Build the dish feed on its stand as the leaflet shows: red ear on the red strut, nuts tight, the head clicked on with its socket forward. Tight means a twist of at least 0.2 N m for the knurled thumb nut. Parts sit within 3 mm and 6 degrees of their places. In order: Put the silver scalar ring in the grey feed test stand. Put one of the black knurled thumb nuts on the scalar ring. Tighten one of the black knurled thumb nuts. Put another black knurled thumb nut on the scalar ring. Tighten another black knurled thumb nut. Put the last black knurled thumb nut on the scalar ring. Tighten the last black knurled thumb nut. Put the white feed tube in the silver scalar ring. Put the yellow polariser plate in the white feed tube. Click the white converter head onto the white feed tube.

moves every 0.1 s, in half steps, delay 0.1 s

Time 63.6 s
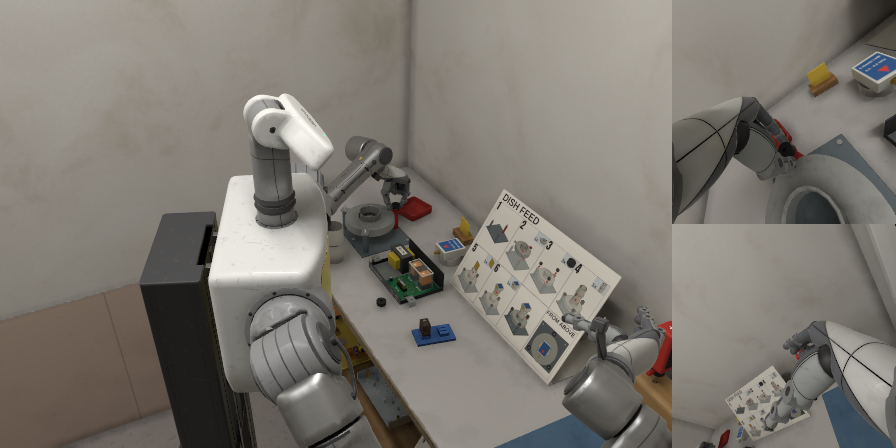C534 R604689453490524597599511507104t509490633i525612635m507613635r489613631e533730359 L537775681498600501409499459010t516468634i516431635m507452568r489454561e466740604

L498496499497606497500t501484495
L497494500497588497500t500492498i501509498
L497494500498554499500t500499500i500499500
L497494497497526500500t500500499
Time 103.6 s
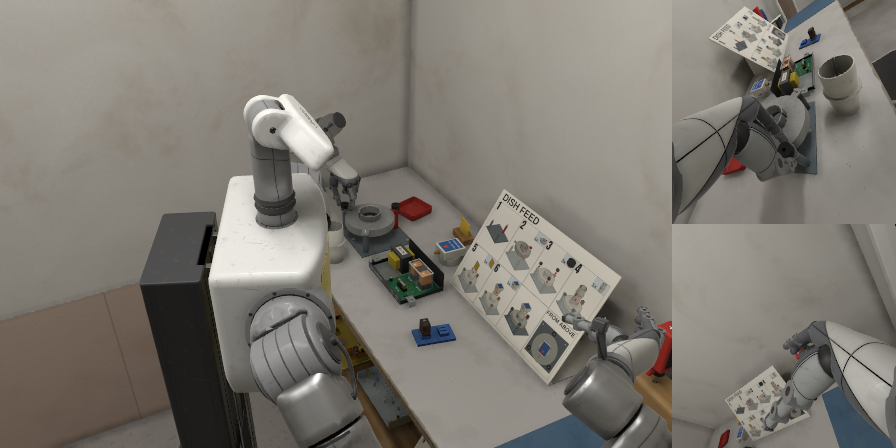C534 R604689453490524597599512507104t509490633i525612635m507613635r489613631e533730359 L497775683500600500419500559014t515470634i516429636m507452568r489454560e458717619

L495498496501392498500t499505500i500495500m500501504r500501503e431594417
L495496496501388498500t499504500m500502507r500501506
L498496499501386498500m500502508r500501506e478592410
L501498498501386498500m499500507r500501506
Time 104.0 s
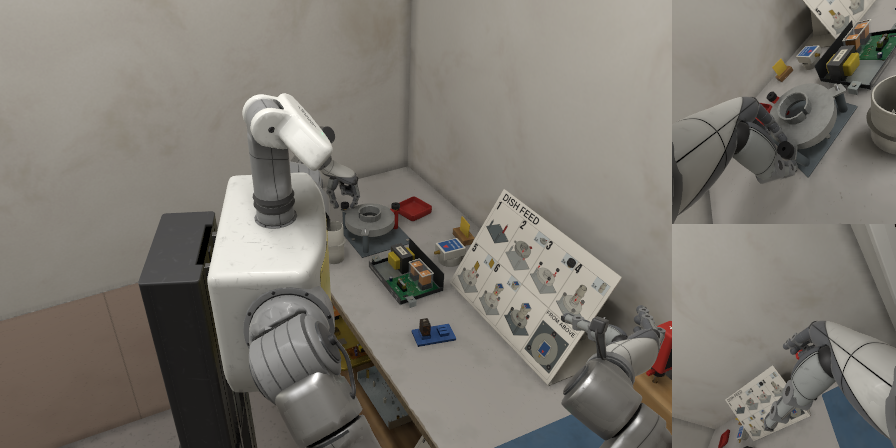C534 R604689453490524597599511507104t509490633i525612635m507613635r489613631e533730359 L497775683499600499400499499019t515474634i516425635m507453571r489455563e446733605

L501498498503386500500m499499505r500501505e530584419
L500496500503386500500m500500502r500502504
L500496500503388500500i500501500m500500502
L500496497504388501500e603552450
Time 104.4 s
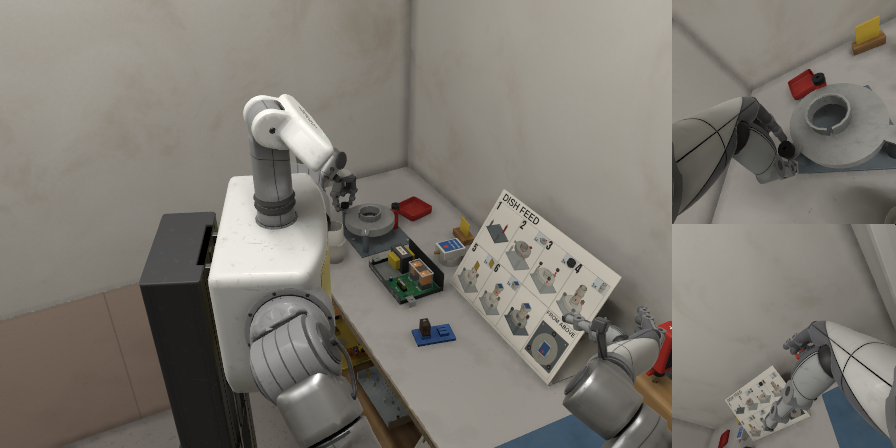C534 R604689453490524597599512507104t509490633i525612635m507613635r489613631e533730359 L497775683500600499439499421020t514475634i516424635m507454578r489456570e451749589

L500498497503388503500r500500501
L501498498503386503500m500499501
L500496500502386504500
L500496500500386503500
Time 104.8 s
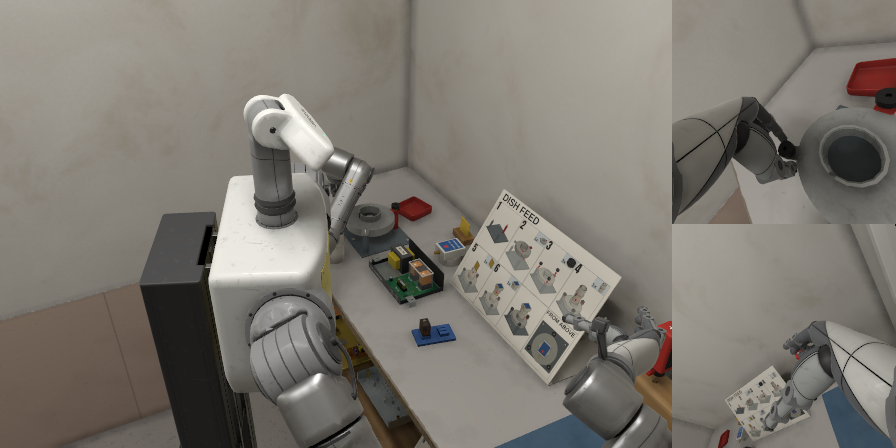C534 R604689453490524597599512507104t509490633i525612635m507613635r489613631e533730359 L497775683501600499503499400020t514475634i517424635m507453580r489457571e472757582

L498496499500386503500
L498496499502388504500t500498500i499501500e600456539
L498496499501388506500t501495500i500505500
L497496500499386504500i500505500
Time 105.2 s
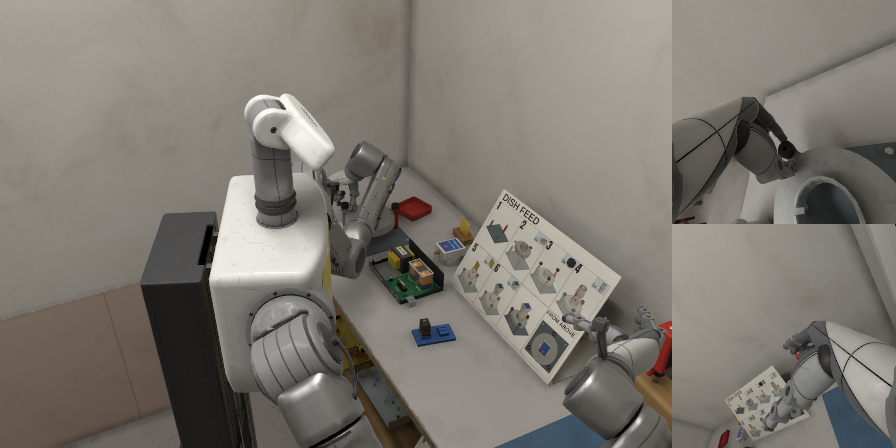C534 R604689453490524597599512507104t509490633i525612635m507613635r489613631e533730359 L497775683501600500580499440019t515474634i516424635m507453580r489457572e495752585

L498496499500386503500t501496500i500505500
L498494499500394503500t501496500i500505500e568402572
L498494499500432503500t500501500i500505500
L500494497499472502500i500503500
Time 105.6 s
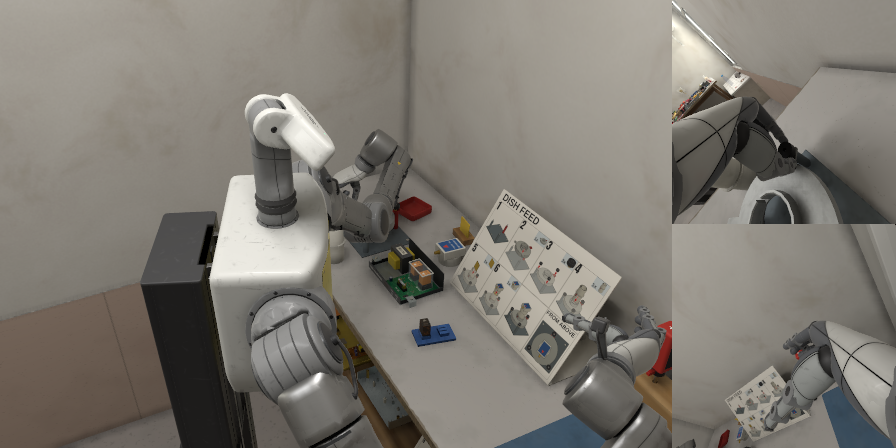C534 R604689453490524597599512507104t509490633i525612635m507613635r489613631e533730359 L497775684501600500599499511012t515470634i516430636m507453580r489457572e511736599

Lt500494499i501507498m500500499r500500499
Lt501486497i502513496m500500496r500500497
L498496499500502500500t502482495i503518494
L498496499500516500500t501483495m500500497r500500497
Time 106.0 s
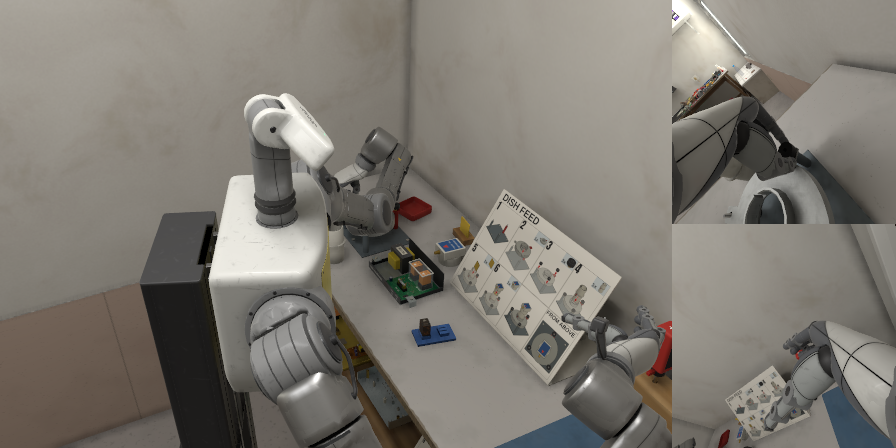C534 R604689453490524597599512507104t509490633i525612635m507613635r489613631e533730359 L497775683500600500599500516011t515469634i517431636m507453578r489457570e513732601

L498496499500534500500t501483495i502518494m500500497r500500497
L498496499501564498500t501483495m500500497r500500497
L498496499501590498500t501483495i503518494m500500497r500500497
L498496496501602498500t501483495m500500497r500499497
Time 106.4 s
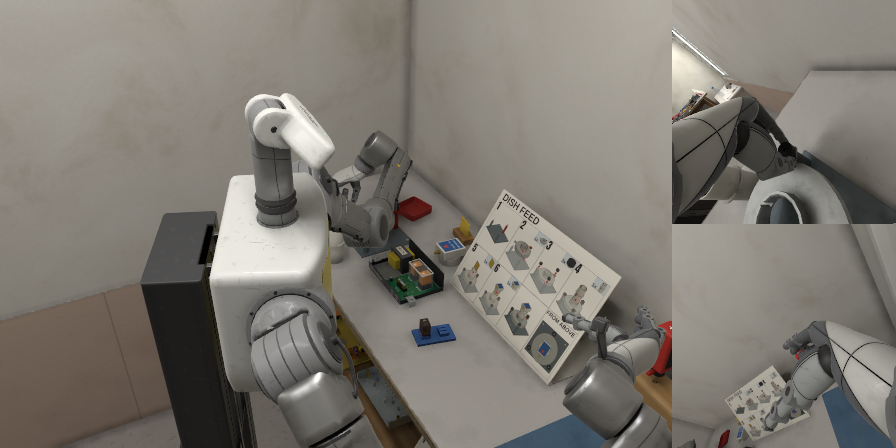C534 R604689453490524597599512507104t509490633i525612635m507613635r489613631e533730359 L497775684500600499600500492010t515468634i516432636m507452574r489457566e510739596

L498498496502604501500t501483495m500500497r500499497
L498498499502604501500t501483495m500500497r500499497
L498496499501604498500t501483495m500500497
L497496497500604497500t501483495m500499497r500499498
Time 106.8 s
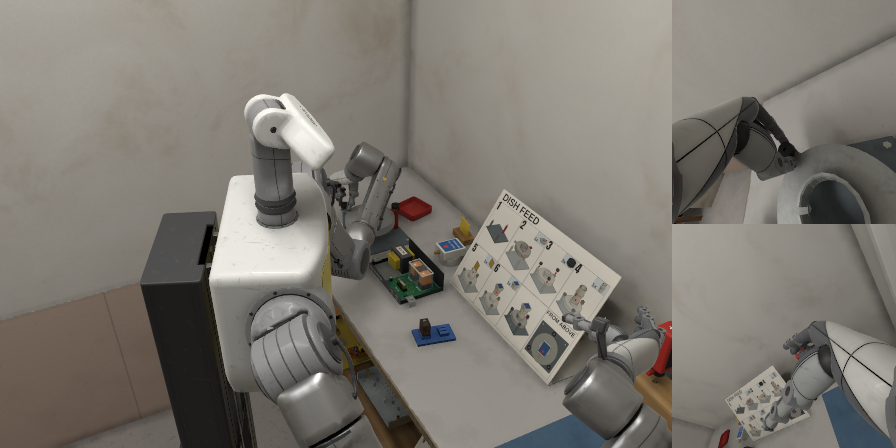C534 R604689453490524597599512507104t509490633i525612635m507613635r489613631e533730359 L497775684499600500562500421010t516468634i517431636m507452570r489456562e498753584

L497498497500606497500t501483495
L497496497500606497500t501484495r500498499e391512501
L497496497500604497500t501483495
L497496497500606497500t501484495
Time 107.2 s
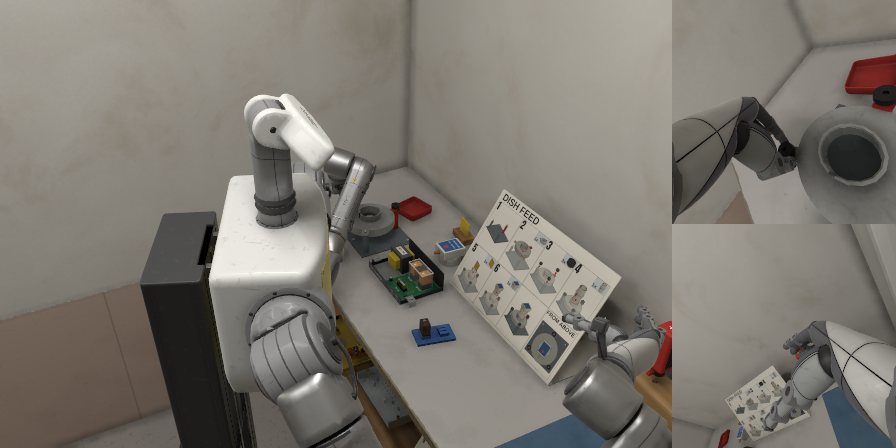C534 R604689453490524597599512507104t509490633i525612635m507613635r489613631e533730359 L497775683498600500491500400010t516468634i517431636m507451568r489454561e479758581

L497496497498606496500t501484495
L497496497498604496500t501484495
L497496497498604496500t501484495e423442559
L497496497498604496500t501484495
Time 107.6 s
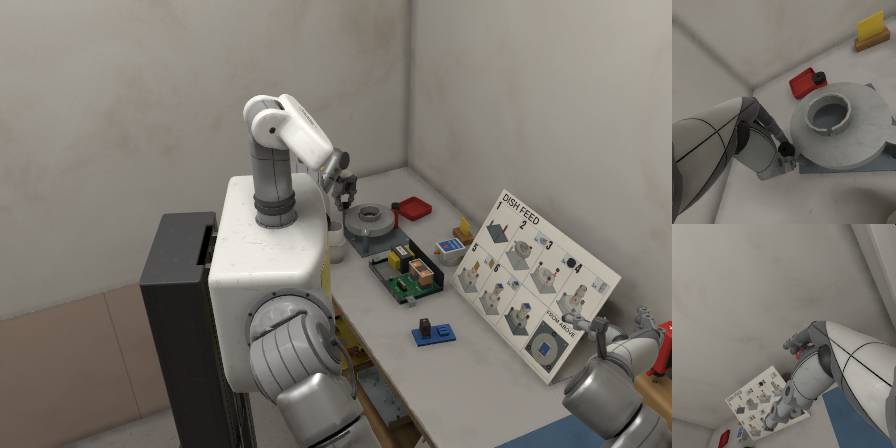C534 R604689453490524597599511507104t509490633i525612635m507613635r489613631e533730359 L498775683498600501426499433010t516468634i517431636m507451568r489453560e457752588

L497496497497606497500t501484495e469422578
L497496497497606497500t501483495
L496496499497606497500t501484495
L496496499496604499500t501483495
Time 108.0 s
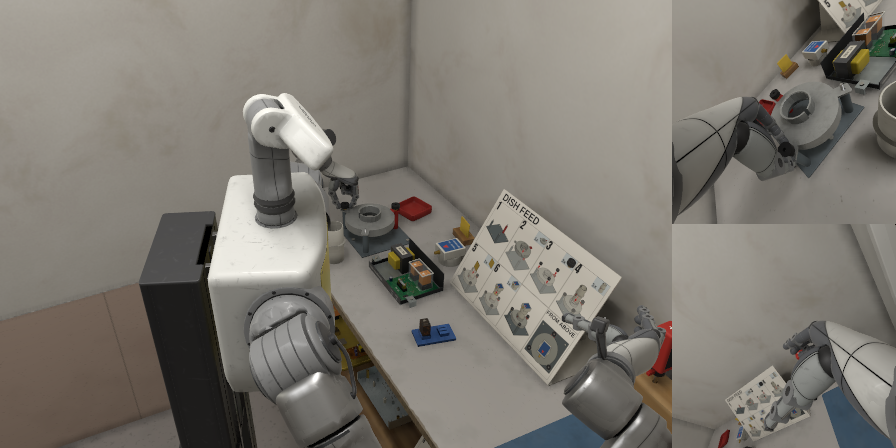C534 R604689453490524597599512507104t509490633i525612635m507613635r489613631e533730359 L498775683499600501400499502010t515468634i517432635m507451568r489453560e449737602

L496496499497598500500t501487497i502514496
L497494497498570499500t500496499i500505499
L497494497498538499500t500501500i500499500
L497496497500518500500
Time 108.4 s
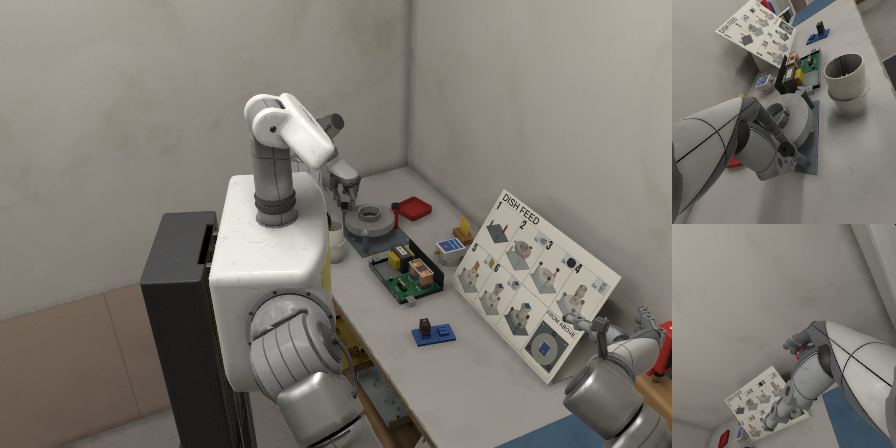C534 R605689454490524597599512507104t509490633i525612635m507613635r489613631e533730359 L497775683500600500418500557012t515469634i516431636m507451568r489453560e457720617

L497496497502502501500t500501500i500499500
L498498499500462503500
L498498499499418502500t499503500i500498500e447576441
L497498497500394500500t499505500i500494500m500501503r500501503
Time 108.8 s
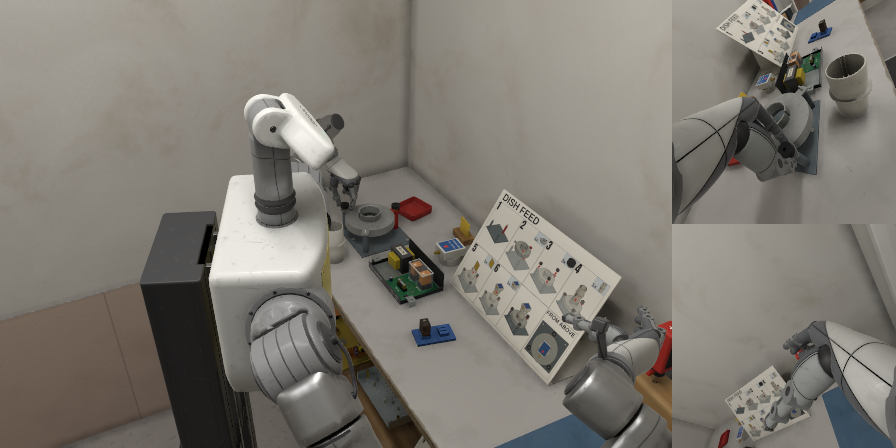C534 R604689453490524597599512507104t509490633i525612635m507613635r489613631e533730359 L497775683499600500412499547014t515470634i516429636m507451568r489453560e456720617

L495496496501386498500i500495499m500503505r500501506
L497496497503386497500t500502500m500502508e482592408
L498498499503388497500m500501508r500501506
L501498498503388500500i500501500m500499506r500502505e539580418
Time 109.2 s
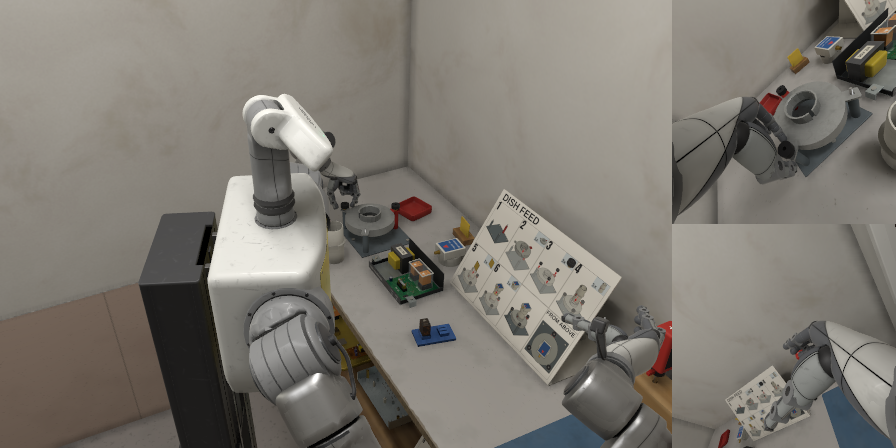C534 R604689453490524597599511507104t509490633i525612635m507613635r489613631e533730359 L497775683500600499404499470020t514475634i516424635m507454575r489454566e448739600

L501498498503388500500m499499504
L501498498503388500500r500501502
L501498498502388501500
L501496498502386501500r500500501
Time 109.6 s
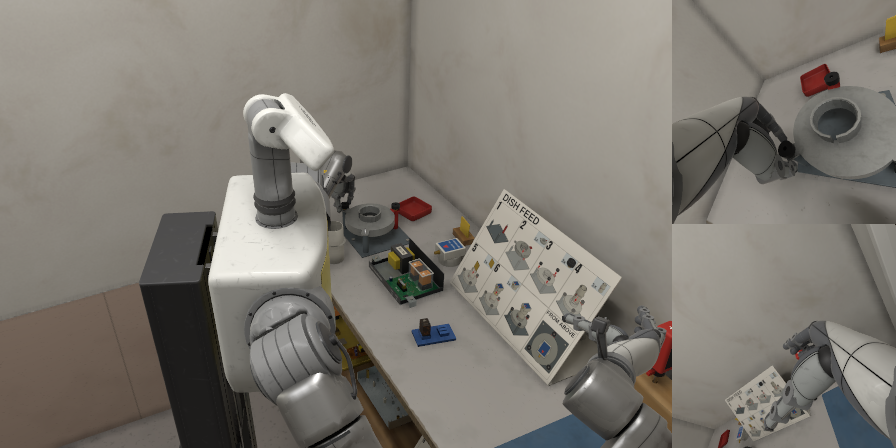C534 R604689453490524597599512507104t509490633i525612635m507613635r489613631e533730359 L497775683501600499445500416020t514475634i516424635m507453579r489456571e458753586

L498498499500386503500
L498498499502388504500
L500496500502388504500
L501496498502388504500
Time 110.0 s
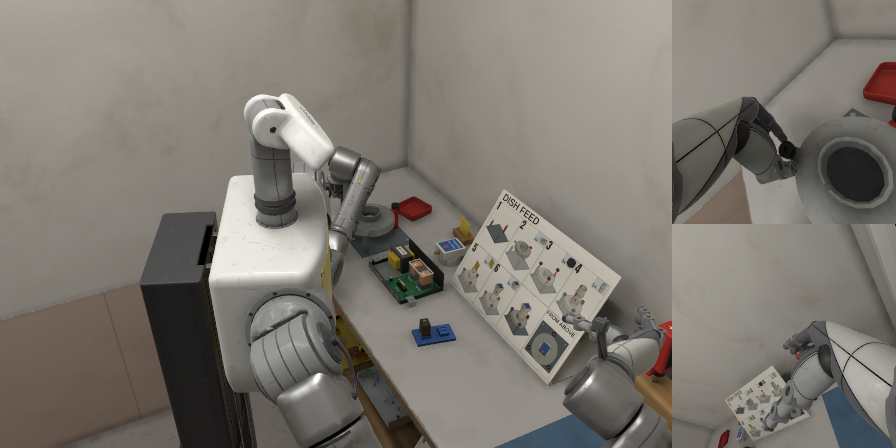C534 R604689453490524597599512507104t509490633i525612635m507613635r489613631e533730359 L497775683501600499531499405020t514475634i517424635m506453580r489456571e481757581

L500496500500388503500t500499500
L498496499499388504500t501496500i500504500
L498496499499388504500
L498496499499388504500t501496500i500504500
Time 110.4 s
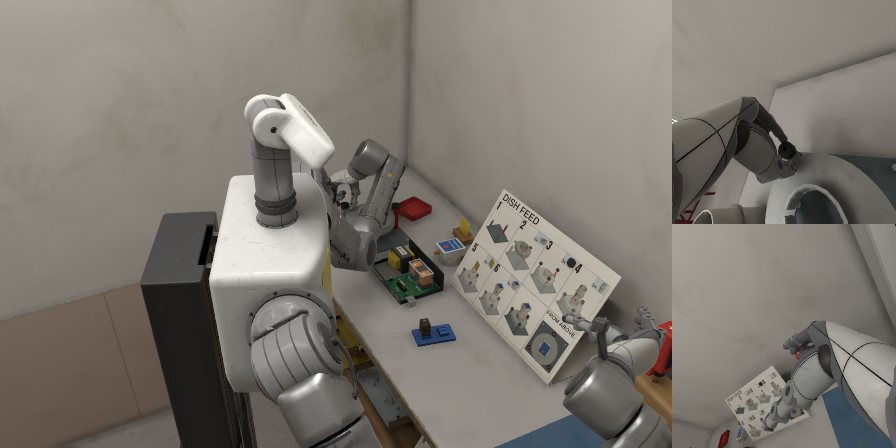C534 R604689453490524597599512507104t509490633i525612635m507613635r489613631e533730359 L497775683501600500589499455017t515472634i517426635m506453580r489456571e502749587

L498496499500394503500t501496500i500504500
L498494499500430503500i500504500
Lt500501500i500504500
Lt500497499i500503499
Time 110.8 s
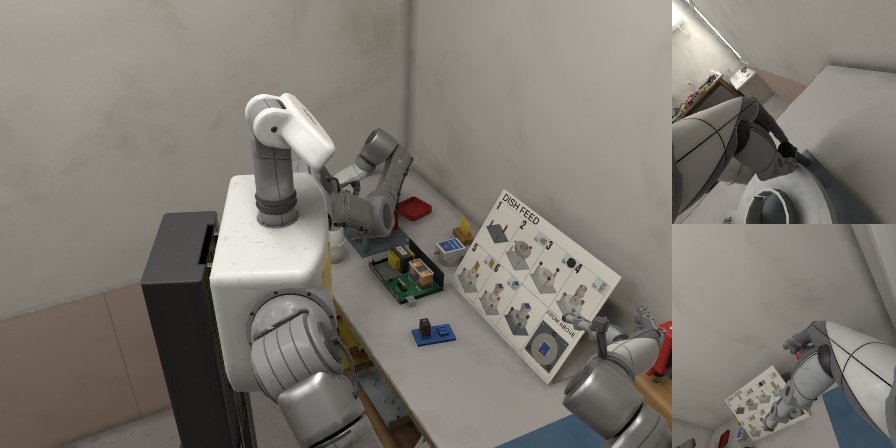C534 R604689454490524597599512507104t509490633i525612635m507613635r489613631e533730359 L497775684500600500599500511012t515470634i517429636m506453580r489456571e513734600

Lt501490497i501509497m500500498r500500498
L500496497500502500500t502483495i502514495m501500496r500500497
L500496497500516500500t502482495i502515495r500500497
L498496499500534500500t501483496m500500497r500500497
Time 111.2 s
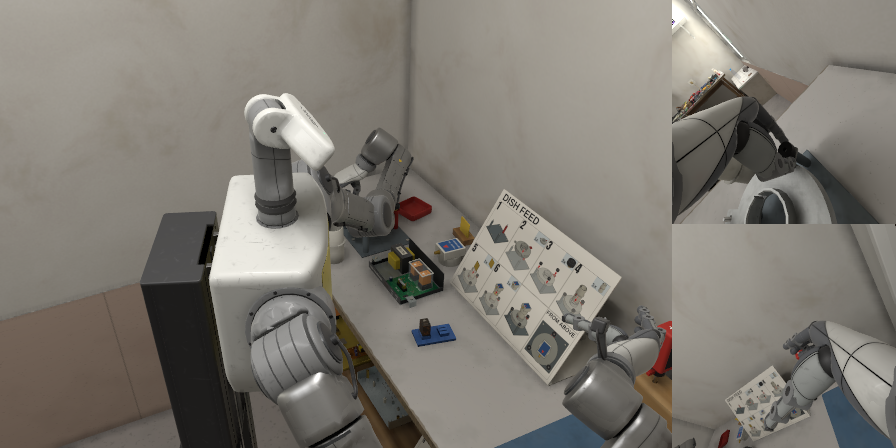C534 R604689453490524597599512507104t509490633i525612635m507613635r489613631e532730359 L497775683500600500599500513011t515469634i517431635m507453578r489456570e513733601

L497496497501562498500t501484496m500500497r500500497
L497496497501588498500t501485496m500500497r500500497
L497496497500602500500t501484495m500500497r500499497e438578436
L497498497500604500500t501485495m500500497r500499497
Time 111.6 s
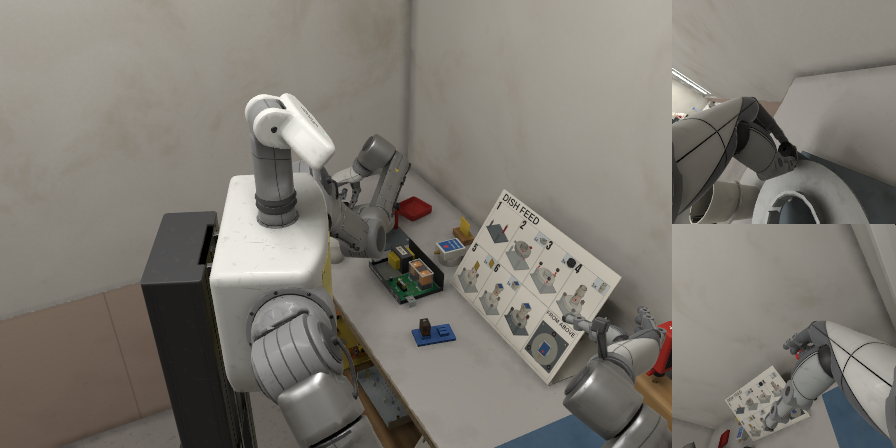C534 R604689453490524597599512507104t509490633i525612635m507613635r489613631e533730359 L497775683500600500593500463010t516468634i517431635m507453573r489456566e508743592

L497498497501604498500t501485495m500500497r500499497
L497496497501604498500t501485496m500500497r500499497
L497496497501604498500t501485496m500499497e405532474
L497496497501604498500t501485496r500499498
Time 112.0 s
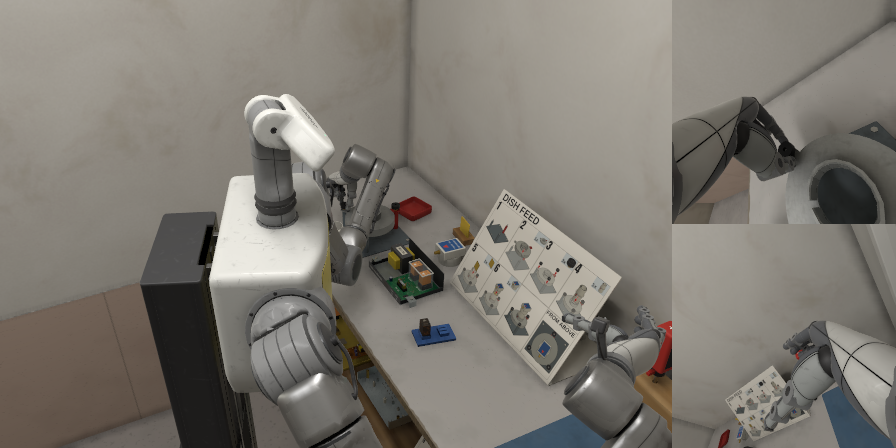C534 R604689453490524597599512507104t509490633i525612635m507613635r489613631e533730359 L497775683499600499544500410010t516468634i517430635m507453569r489455562e493755582

L497496497500606497500t501485496m500499499r500499499
L497496497500606497500t501485496
L496496499500604497500t500485496
L496496499498604496500t500486496
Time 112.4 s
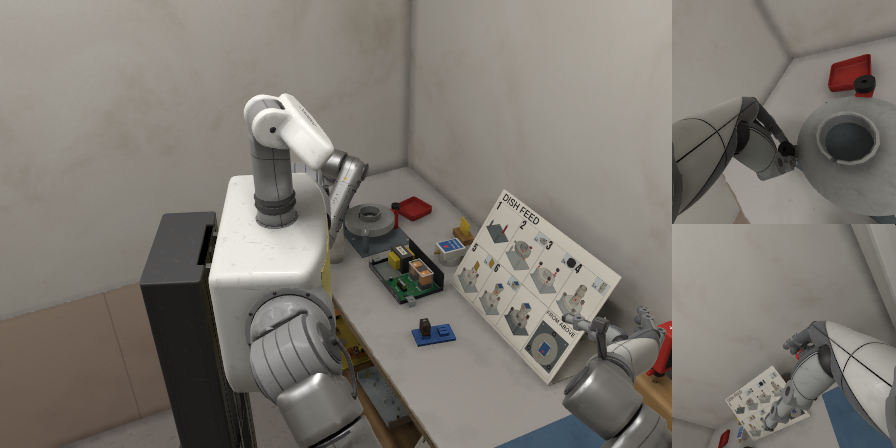C534 R604689453490524597599512507104t509490633i525612635m507613635r489613631e533730359 L497775683498600500480500402010t516467634i517430635m507452568r489454560e471757582

L497496497498604496500t500485495i502516495
L497496497498604496500t500485495e425442560
L497496497498604496500t501485495
L496496499498606496500t500486496
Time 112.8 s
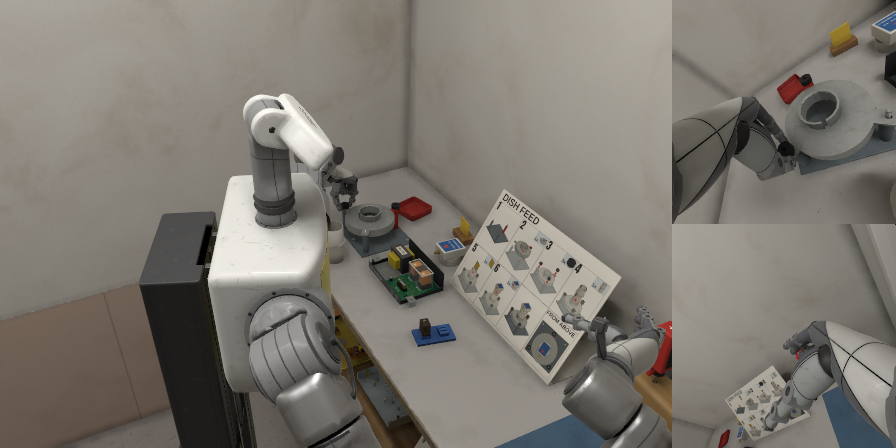C534 R604689453490524597599511507104t509490633i525612635m507613635r489613631e533730359 L497775683498600501419499441010t516467634i516430635m507452568r489454560e452748591

L496496499497606497500t500485496e494416583
L497496497497604497500t500485496
L498496499497604497500t500486496
L498496499498598499500t500489497i502512497
